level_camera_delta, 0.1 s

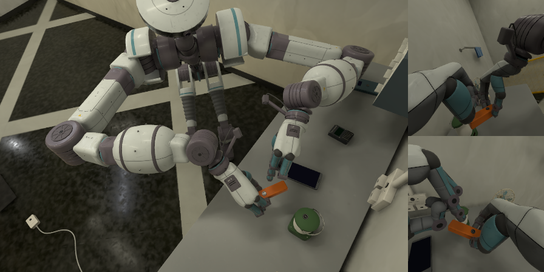R 62 740 249, 47 88 9, 28 -6 -96, 24, tips 22 36 153, 29 80 154, 6 80 154. L 97 666 280, -32 81 -50, 14 56 82, 0, tips 30 -54 100, 26 -60 154, 8 -54 93. Camera 875, -13 83 55, 99 16 0

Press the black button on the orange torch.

R513489516502506497485t504535487i500477492m500489496 L494518496501504495500t500500500i500501500m500500500
